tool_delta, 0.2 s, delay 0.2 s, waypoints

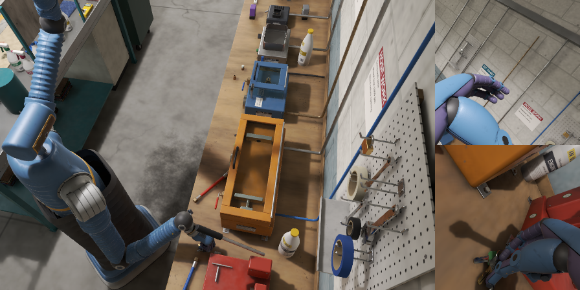R -128 1698 476, -8 96 -28, 97 2 -22, 14, tips 16 19 145, 15 62 142, 6 36 77, -9 32 67. L -481 577 1064, 70 8 -71, -72 9 -69, 116, tips 15 27 139, 23 -111 142, 6 -111 142, -11 -112 137. Camera 2594, -3 84 54, 100 4 0

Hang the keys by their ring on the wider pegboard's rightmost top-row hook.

R498487502497512486502t499498500i500503500m500499502r500499502 L500500500500500500500
